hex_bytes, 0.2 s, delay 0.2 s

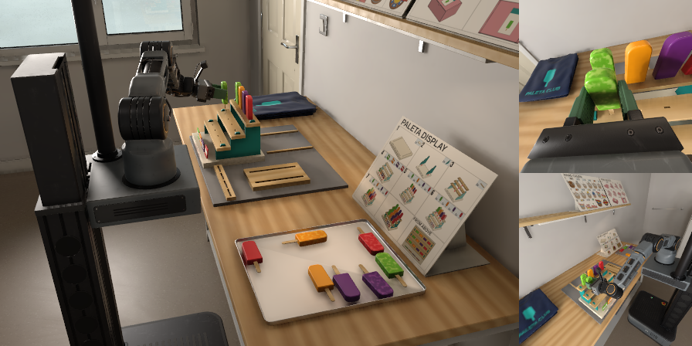R -154 560 1811, 93 26 25, 25 0 -97, 39. Base. Camera 775, -1 45 89, 100 1 0

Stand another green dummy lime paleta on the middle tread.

7CC7FC80C800800800FBE800800800
